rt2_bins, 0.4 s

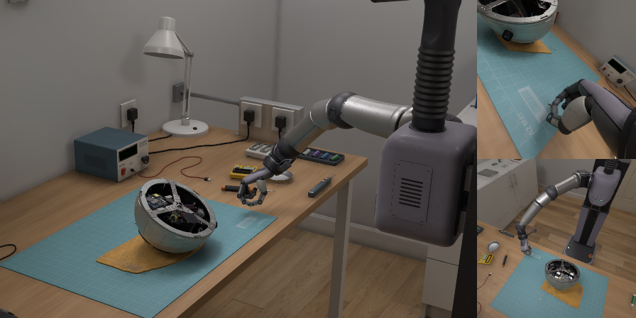R 594 -318 784, -11 29 -95, 94 34 0, 0, tips 14 33 90, 16 44 92, 5 36 59, -8 34 53. Camera -300 1353 1643, 46 -82 -36, -87 -50 2

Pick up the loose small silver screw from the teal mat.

0 128 127 111 126 128 82 254 128 128 128 128 128 128 128 128 128 128 128 128
